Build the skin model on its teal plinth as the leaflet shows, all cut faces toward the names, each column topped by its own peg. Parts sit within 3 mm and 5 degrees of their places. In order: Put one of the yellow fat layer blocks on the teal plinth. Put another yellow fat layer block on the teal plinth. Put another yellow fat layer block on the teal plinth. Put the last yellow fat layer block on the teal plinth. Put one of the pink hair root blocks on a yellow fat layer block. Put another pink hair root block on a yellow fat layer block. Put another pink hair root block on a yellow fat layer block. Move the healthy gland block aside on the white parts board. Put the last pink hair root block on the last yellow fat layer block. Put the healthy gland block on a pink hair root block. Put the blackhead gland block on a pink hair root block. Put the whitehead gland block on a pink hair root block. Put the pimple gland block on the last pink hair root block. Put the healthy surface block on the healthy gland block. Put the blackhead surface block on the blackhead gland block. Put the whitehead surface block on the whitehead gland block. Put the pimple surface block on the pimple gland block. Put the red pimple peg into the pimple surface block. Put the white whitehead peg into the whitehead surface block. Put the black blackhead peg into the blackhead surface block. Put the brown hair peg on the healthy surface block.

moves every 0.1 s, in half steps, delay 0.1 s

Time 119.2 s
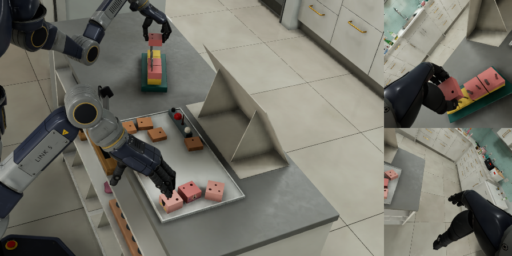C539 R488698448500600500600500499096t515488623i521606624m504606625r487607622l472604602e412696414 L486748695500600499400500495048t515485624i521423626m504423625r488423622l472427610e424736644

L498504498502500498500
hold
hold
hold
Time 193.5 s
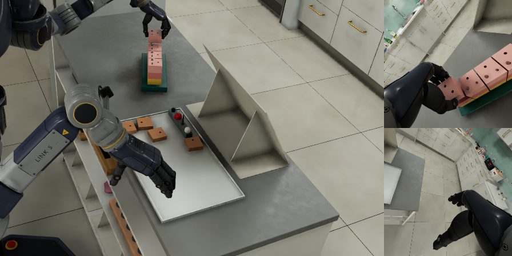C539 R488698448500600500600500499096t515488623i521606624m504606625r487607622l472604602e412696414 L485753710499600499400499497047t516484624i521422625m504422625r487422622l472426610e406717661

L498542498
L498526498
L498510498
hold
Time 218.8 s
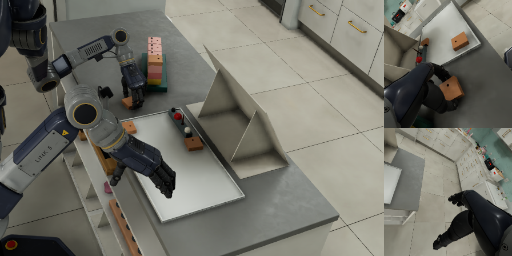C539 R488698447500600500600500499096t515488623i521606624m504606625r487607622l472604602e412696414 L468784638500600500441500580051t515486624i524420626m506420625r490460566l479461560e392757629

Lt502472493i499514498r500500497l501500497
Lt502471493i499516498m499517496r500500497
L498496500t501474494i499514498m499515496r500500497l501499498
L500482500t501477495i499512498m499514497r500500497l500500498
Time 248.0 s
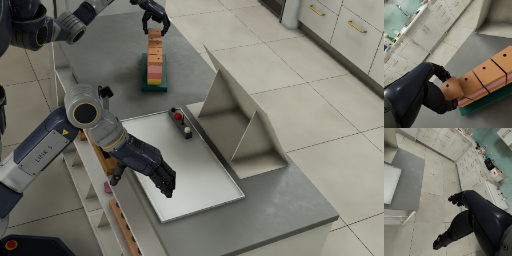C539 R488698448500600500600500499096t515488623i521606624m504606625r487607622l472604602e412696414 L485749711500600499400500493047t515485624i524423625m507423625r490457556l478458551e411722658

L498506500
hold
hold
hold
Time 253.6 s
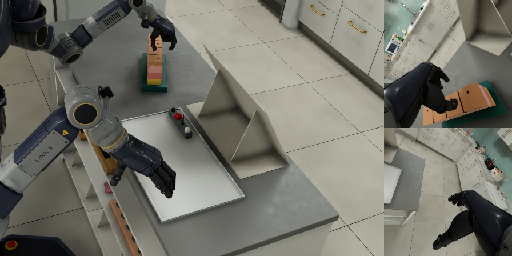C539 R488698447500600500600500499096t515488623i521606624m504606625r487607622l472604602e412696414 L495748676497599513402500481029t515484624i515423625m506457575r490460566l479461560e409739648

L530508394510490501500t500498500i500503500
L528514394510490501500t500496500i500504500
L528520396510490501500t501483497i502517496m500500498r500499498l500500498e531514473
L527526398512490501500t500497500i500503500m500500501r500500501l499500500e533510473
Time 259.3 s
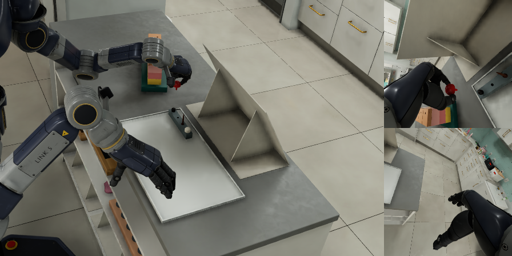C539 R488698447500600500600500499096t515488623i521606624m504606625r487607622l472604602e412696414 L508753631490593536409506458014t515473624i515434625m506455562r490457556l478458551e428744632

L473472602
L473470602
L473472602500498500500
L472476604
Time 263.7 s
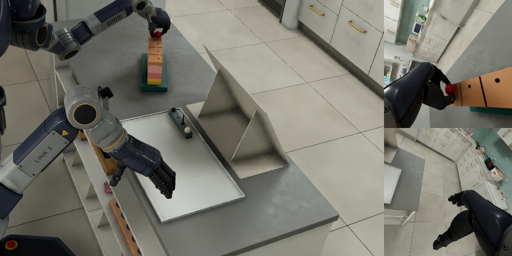C539 R488698447500600500600500499096t515488623i521606624m504606625r487607622l472604602e412696414 L488752711488593536411506455014t513472625i515433625m506455562r490457556l478458551e407736651

L496500502t500503500i500498500
Lt500504500i500497499
L496498500t501508500i500494500m500501503r500501502l500501501
Li500496500m500501506r500504503l501503503
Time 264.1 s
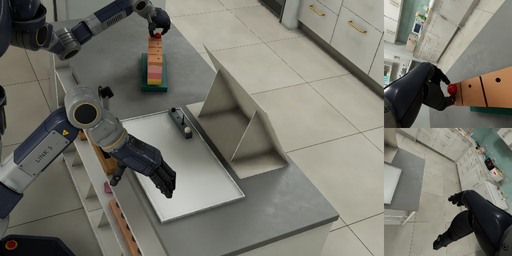C539 R488698447500600500600500499096t515488623i521606624m504606625r487607622l472604602e412696414 L488752712488593536411506455018t513475624i515430625m506455562r490457556l478458551e407736651

L498494498t502507500r500501505l501502505
L501476494t502504500m500500506r500501504
L504458482t501497500i500504500m500501507r500500507l500500506
L511468449498500498500t501493499i501504499m500501505l500500504e504498500
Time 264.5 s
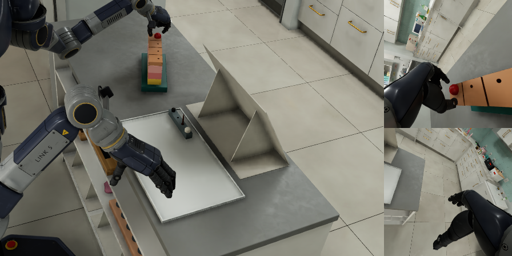C539 R488698447500600500600500499096t515488623i521606624m504606625r487607622l472604602e412696414 L488749711488593536411506455026t515482624i515427625m506456570r490459561l479461556e407735651

L518488413496502498500t500496500i500503500m500500503e505514488
L524504396t500498500i500502500e508524479
L524508394496500498500t500496499i501506499m500500499r500500499l501500499
L524510396t500499500i500501500m499500500r500500501l501500500
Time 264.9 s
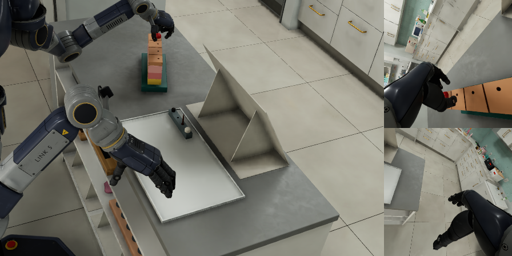C539 R488697447500600500600500499096t515488623i521606624m504606625r487607622l472604602e412696414 L492747692490593534410506456019t516477624i515430625m506457574r490460566l478461559e408738649

L523510398496500500500t500495499i500504499m500500499r500500499l500500499
L524510396496502500500t499501500i499499500m500500501r500500501l500500501
L524510396t500496499i500504499m500500499r500500499l500500499e524514480
L522512396496500500500t500502501i500497501m500500501r500500501l500500501e524510480
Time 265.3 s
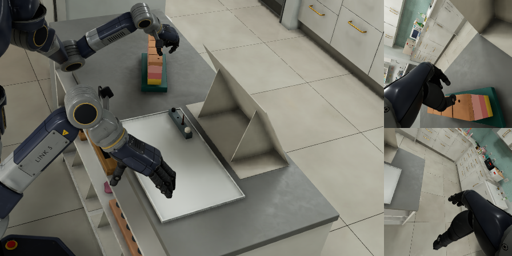C539 R488698447500600500600500499096t515488623i521606624m504606625r487607622l472604602e412696414 L498749669491594532410506456014t515474623i515433625m506457574r490460566l479461559e412743643

L521514398496500498500e528510476
L523518398
L523520398496502500500
L523520400
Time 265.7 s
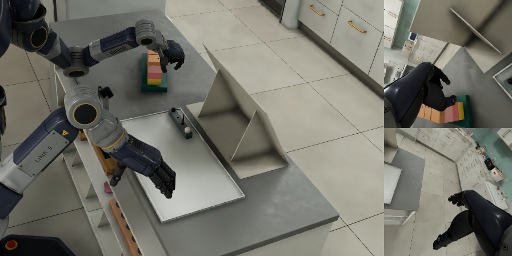C539 R488698447500600500600500499096t515488623i521606624m504606625r487607622l472604602e412696414 L503753647492595530410507457017t515476624i516431625m506457574r490460566l478461560e418746638

L523522400496500498500
L525522400496500498500e537500469
L527522400e541496470
L533520403498502498500e547492466
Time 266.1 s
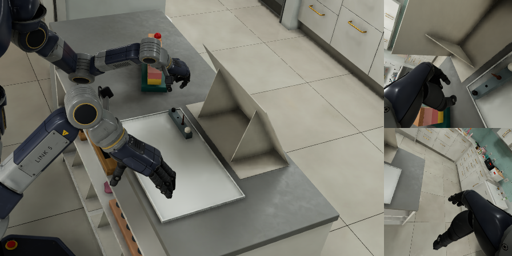C539 R488698447500600500600500499096t515488623i521606624m504606625r487607622l472604602e412696414 L509758625493596528410506457017t515476624i516431626m506457574r490460566l478461560e425747631

L535522405496502498500e548492462
L539524405e548490458
L538528413496500498500e544490456
L528534436496500498500e525496466
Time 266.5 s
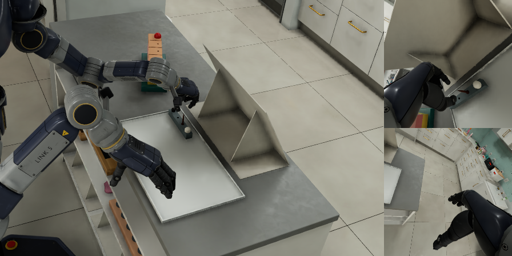C539 R488698447500600500600500499096t515488623i521606624m504606625r487607622l472604602e412696414 L517763603495596526410507457017t515476624i516431626m506457574r490460566l478461560e436745622

L515536465
L505524486498502498500
L498508498
hold
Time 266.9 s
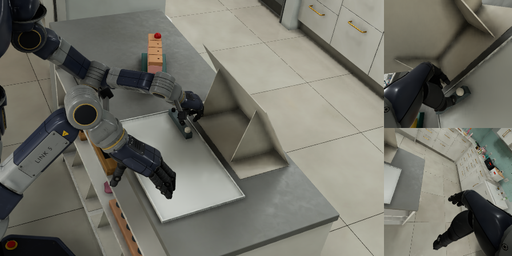C539 R488698447500600500600500499096t515488623i521606624m504606625r487607622l472604602e411696414 L521769596496597525410507458017t515476624i516431626m506457574r490460566l478461560e439745617

hold
hold
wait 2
L498500504
hold
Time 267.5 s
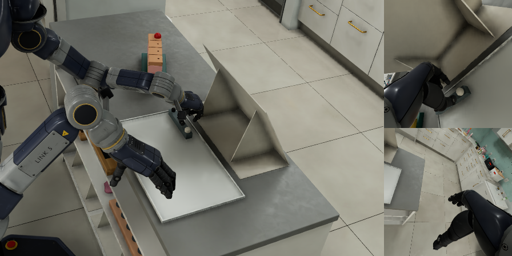C539 R488698447500600500600500499096t515488623i521606624m504606625r487607622l472604602e411696414 L521769596496597525410507458017t515476624i516431626m506457574r490460566l478461560e438746617

hold
L498498502
hold
L498504500
L498518500
L498530500
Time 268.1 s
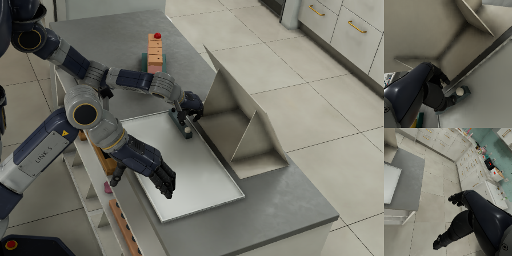C539 R488698447500600500600500499096t515488623i521606624m504606625r487607622l472604602e411696414 L521770596496597525410507458017t515476624i516431626m506457574r490460566l478461560e438746617

L498532500500498500500
L498528500
L498520500500500500500
L498510502
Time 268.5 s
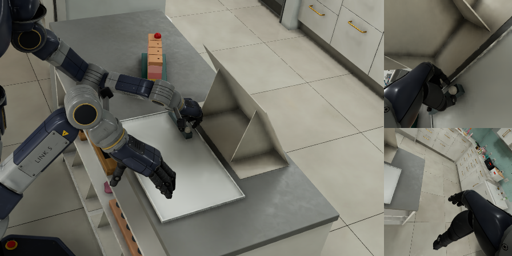C539 R488698447500600500600500499096t515488623i521606624m504606625r487607622l472604602e411696414 L521777596495597525410507457017t515476624i516431626m506457574r490460566l478461560e436748616

hold
L498500502
Lt500495500i500504500
Lt500494500i500505500
Li500505500
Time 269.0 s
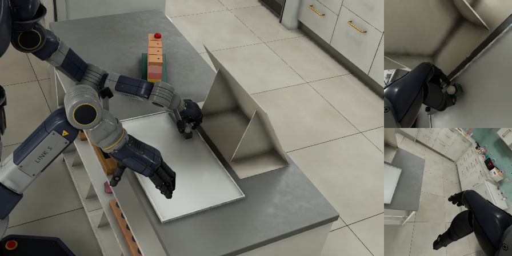C539 R488698447500600500600500499096t515488623i521606624m504606625r487607622l472604602e411696414 L521778596495597525410507457016t515475624i516431626m506457574r490460566l478461560e436748616

Lt500496500i500505500
Lt500501500i500505500
hold
Lt500495499i500505499m500500499r500500499l501500499
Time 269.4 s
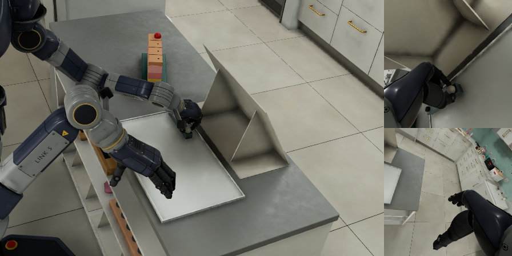C539 R488698447500600500600500499096t515488623i521606624m504606625r487607622l472604602e411696414 L521778596495597525410507457009t515471625i516437626m506457574r490460566l478461560e436748616

Lt501489497i501507497m500500497r500500497l501500497
Lt501489497
Lt500489497i501508497m500500497r500500497l501500497
Li501509498m500500497r500500497l501500498
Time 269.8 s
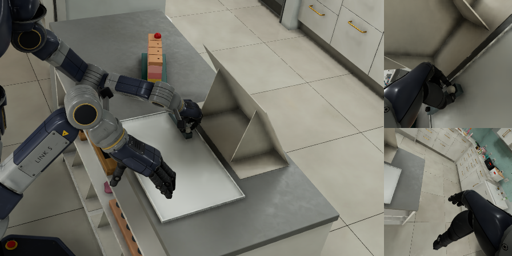C539 R488698447500600500600500499096t515488623i521606624m504606625r487607622l472604602e411696414 L521778596495597525410507457008t515470624i516438625m506457572r490460564l479461557e436748616

Lm500500497r500500497l500500498
Lt501491498m500500497r500500497l500500498
L498498502
L498486502m500500497r500499497l500499498
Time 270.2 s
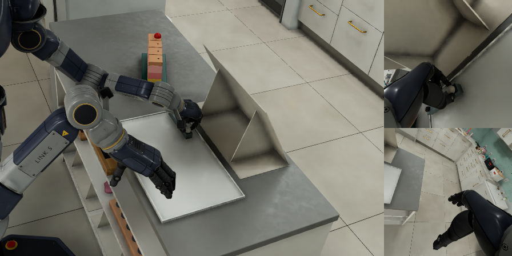C539 R488698447500600500600500499096t515488623i521606624m504606625r487607622l472604602e411696414 L521778596495597525410507457007t515469624i515438626m506456568r490460560l479461555e436748616

L498474502
L498466502m500500497r500499498l500499498
L498458504
L493438511m500499498r499499499l500499499e519478514
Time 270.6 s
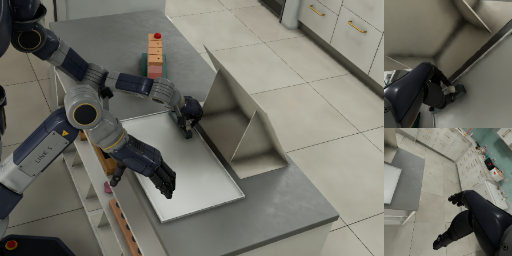C539 R488698447500600500600500499096t515488623i521606624m504606625r487607622l472604602e411696414 L521773596495597525410507457008t515469624i515438626m507456565r490459558l479460552e437747616

L488420525e518474524
L475424554e501482532
L461440579m500499499r500499499l500499499e478496540
L453458594e462504545
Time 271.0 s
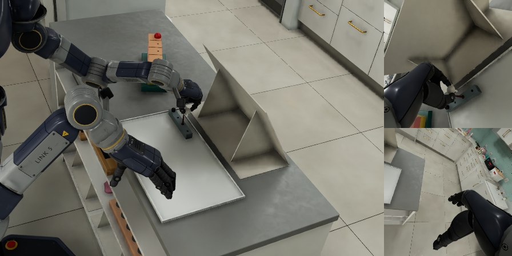C539 R488698447500600500600500499096t515488623i521606624m504606625r487607622l472604602e412696414 L518758602496597525410507457008t515469624i515438626m507455563r490458557l478459551e439743621

L455472600500498500500e454508544
L458478605e452506540
L462478607e455502536
L466478605e459498534
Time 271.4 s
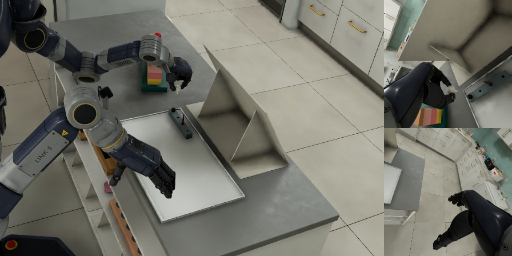C539 R488698447500600500600500499096t515488623i521606624m504606625r487607622l472604602e412696414 L509751623496597525410507456008t515469624i515438626m507455563r490458556l478458551e429745631

L468478606500498502500e465494533
L470476608e467492533
L472476610e467490531
L470480608e467490529
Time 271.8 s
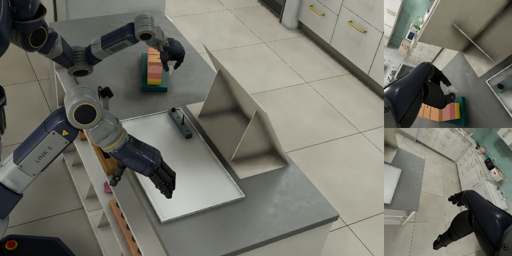C539 R488698447500600500600500499096t515488623i521606624m504606625r487607622l472604602e412696414 L502746646494597525410506456008t515469624i515438626m507455563r490458556l478458551e420744638

L470484608502498498500e469488527
L470488608e470488525
L470490610
L470492610
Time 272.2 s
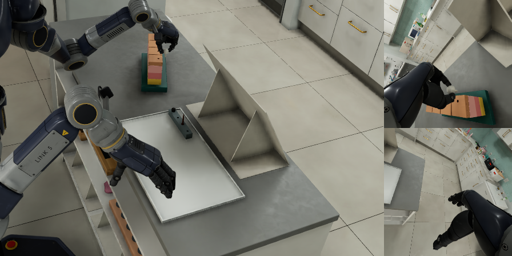C539 R488698447500600500600500499096t515488623i521606624m504606625r487607622l472604602e412696414 L496743670495597525411507455008t515469624i515438626m507455563r490458556l478458551e413742644

L470494606500498500500
L473498594
L477506574
L486512543
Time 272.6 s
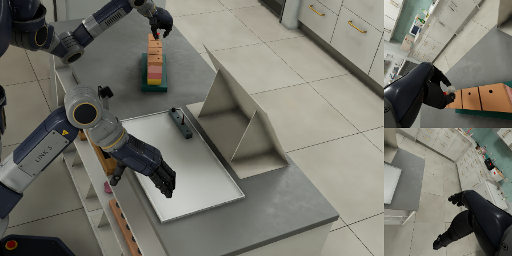C539 R488698447500600500600500499096t515488623i521606624m504606625r487607622l472604602e412696414 L491742693494597525411506454008t515469624i515438626m507455563r490458556l478458551e410738649

L495512516
L498508502
hold
hold
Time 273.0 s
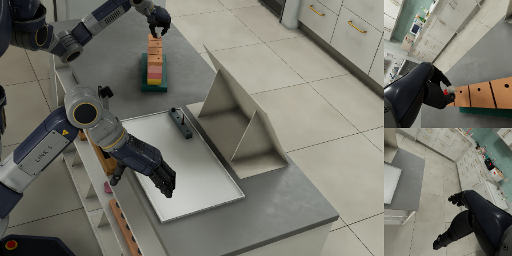C539 R488698447500600500600500499096t515488623i521606624m504606625r487607622l472604602e412696414 L489745698494597525411506455008t515469624i515438626m507455563r490458556l478458551e409738649

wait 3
L498498498
hold
L498498498
hold
hold
L496504496
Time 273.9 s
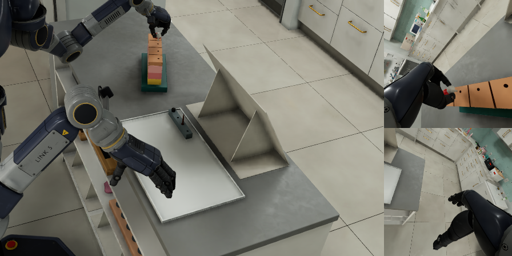C539 R488698447500600500600500499096t515488623i521606624m504606625r487607622l472604602e412696414 L489745698494597525411506454008t515469624i515438626m507455563r490458556l478458551e408738649

L497510492e492504497
L497510494
L498508500
L498508504
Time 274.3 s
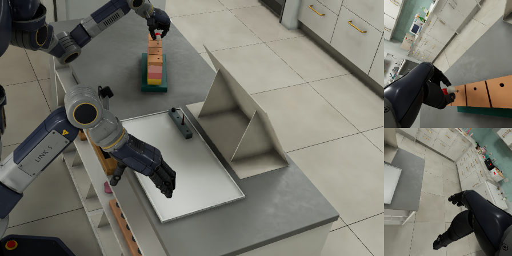C539 R488698447500600500600500499096t515488623i521606624m504606625r487607622l472604602e412696414 L489746697494597525411507454008t515469624i515438626m507455563r490458556l478458551e407739648

L498508504
L498510502
L498512498
L498514498
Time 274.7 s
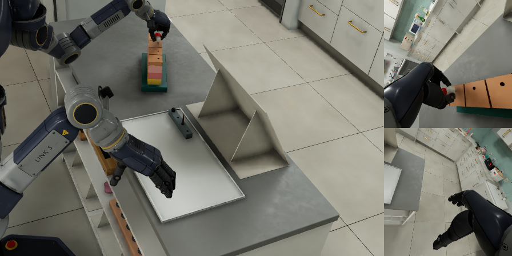C539 R488698447500600500600500499096t515488623i521606624m504606625r487607622l472604602e412696414 L489749698494597525411506454008t515469624i515438626m507455563r490458556l478458551e407739648

L498514498
L498512500
L498510500
hold
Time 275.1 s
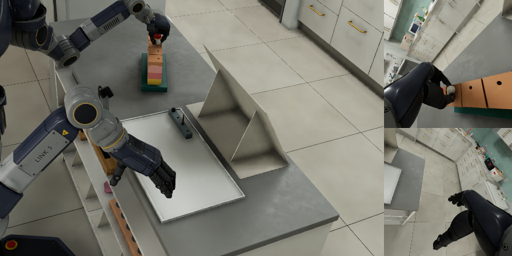C539 R488698447500600500600500499096t515488623i521606624m504606625r487607622l472604602e412696414 L489752698494597525411507454008t515469624i515438626m507455563r490458556l478458551e406741647

hold
hold
Lt502494499i501508498
L498502500t501498499i501503499
Lt500501500i500499500
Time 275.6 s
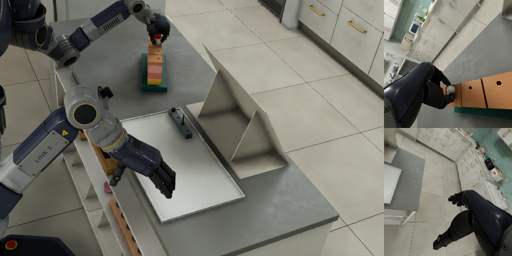C539 R488698447500600500600500499096t515488623i521606624m504606625r487607622l472604602e412696414 L489752697494597525411507454008t514469624i515438626m507455563r490458556l478458551e406741646

L496500500t500502500i500498500
Lt500504500i499497500
L498498500t500505500i499496500
L498496500t501507500i500495499m500502504r500500503l500502503
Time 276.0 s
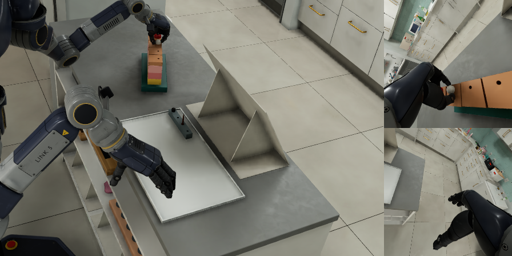C539 R488698447500600500600500499096t515488623i521606624m504606625r487607622l472604602e412696414 L489752697494597525411506454012t514471624i515434626m507455563r490458556l478458551e406741646

L498492500t501506501m500501504r500501504l500501503
L499474494t501502501i500498500m500501507r500502507l501502506
L504460478t500499500i500500501m500500509r500502508l501502507
L513470443t501494499i501505499m500500506r500501505l501501505
